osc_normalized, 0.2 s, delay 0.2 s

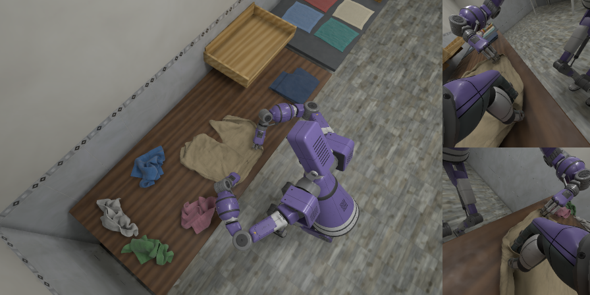R 456 -87 23, 1 0 -100, -34 94 -1, 18, tips 15 30 125, 21 61 126, 4 64 126, -12 63 122. L 428 221 24, 0 0 -100, 1 100 0, 18, tips 15 -30 125, 21 -62 126, 5 -63 125, -13 -65 121. Base. Camera 235 647 1583, 24 -33 -91, -79 -61 2

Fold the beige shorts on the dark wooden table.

[0.000, 0.000, 0.000, 0.000, 0.000, 0.000, 0.98, 0.000, 0.020, 0.000, 0.000, -0.025, -0.002, 0.000, -0.023, -0.001, 0.000, -0.019, 0.000, 0.000, 0.000, 0.000, 0.000, 0.000, 0.000, 0.94, 0.000, -0.020, 0.000, 0.000, 0.022, 0.001, 0.003, 0.016, 0.001, 0.000, 0.015, 0.001, 0.000, 0.000, 0.000]
